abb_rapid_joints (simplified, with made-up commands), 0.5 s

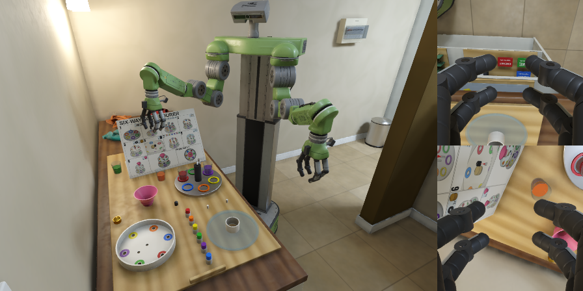R joints 5 19 89 13 111 156 22, 586 -250 268, 9 -4 -100, 10 99 -4, 45, tips 18 -31 147, 18 31 146, -18 31 147, -18 -31 147. L joints 34 14 83 16 61 -149 -97, 495 477 192, 0 0 -100, 55 84 0, 26, tips 19 21 146, 18 -21 146, -18 -21 146, -18 22 146. Torso joints 738. Base. Camera 1322 587 719, -75 -47 -46, -53 85 -1
T_ROB_R: MoveAbsJ [5.1,19.0,89.5,12.7,110.7,156.1,22.3], v10, fine, tool0;
T_ROB_R: g_MoveTo 45.4;
T_ROB_R: Set_thumb [18.3,-30.7,146.6];
T_ROB_R: Set_index [18.4,30.6,146.3];
T_ROB_R: Set_middle [-18.4,30.9,146.8];
T_ROB_R: Set_ring [-18.4,-30.6,146.6];
T_ROB_L: MoveAbsJ [34.1,14.0,83.4,15.7,60.9,-148.9,-96.5], v10, fine, tool0;
T_ROB_L: g_MoveTo 26.2;
T_ROB_L: Set_thumb [18.5,21.3,146.3];
T_ROB_L: Set_index [18.4,-20.9,146.1];
T_ROB_L: Set_middle [-18.4,-21.1,146.4];
T_ROB_L: Set_ring [-18.4,21.5,146.5];
Set_torso [737.8];
Set_base [0.0,0.0,0.0];

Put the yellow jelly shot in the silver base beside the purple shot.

T_ROB_R: MoveAbsJ [18.5,38.2,78.0,5.1,107.4,161.5,-4.9], v300, fine, tool0;
T_ROB_R: Set_thumb [18.3,-30.9,146.6];
T_ROB_R: Set_index [18.4,30.9,146.3];
T_ROB_R: Set_middle [-18.4,31.1,146.8];
T_ROB_R: Set_ring [-18.4,-30.8,146.6];
T_ROB_L: MoveAbsJ [34.1,14.0,83.5,15.7,60.9,-148.9,-96.5], v10, fine, tool0;
T_ROB_L: g_MoveTo 26.3;
T_ROB_L: Set_thumb [18.5,21.9,146.3];
T_ROB_L: Set_index [18.4,-20.7,146.0];
T_ROB_L: Set_middle [-18.4,-20.9,146.3];
T_ROB_L: Set_ring [-18.4,21.8,146.3];
Set_base [-0.1,0.2,0.0];
